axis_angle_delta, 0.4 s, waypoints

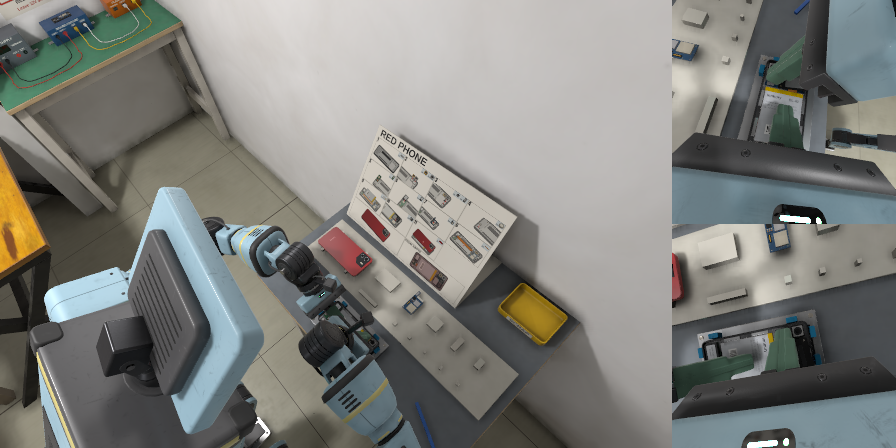R 499 -121 33, 51 -1 -86, 1 -100 1, 0. L 480 -62 36, 1 -72 -69, -100 0 -1, 0. Base. Camera 320 -391 1025, 29 48 -83, 75 -65 -11

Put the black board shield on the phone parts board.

right position: -0.7 -0.1 -0.2; rotation: -0.20 0.98 0.03 0.2
left position: 0.0 0.1 -1.3; rotation: 0.92 0.39 0.00 1.6
base: 0.0 0.0 0.0
